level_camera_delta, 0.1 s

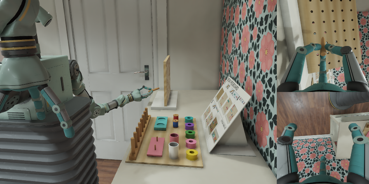R -224 179 408, 0 100 0, 71 0 70, 142, tips 0 -82 147, 71 41 147, -71 41 147. L 72 429 1579, 93 -19 31, -30 -87 38, 11, tips 0 14 145, 12 -7 145, -11 -6 145. Base. Camera 530, -1 26 96, 100 5 0

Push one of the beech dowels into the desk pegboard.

R500500500500500500500t500500500i500500500 L499505474512522508489t500493496i489506494m510505495 B500500500
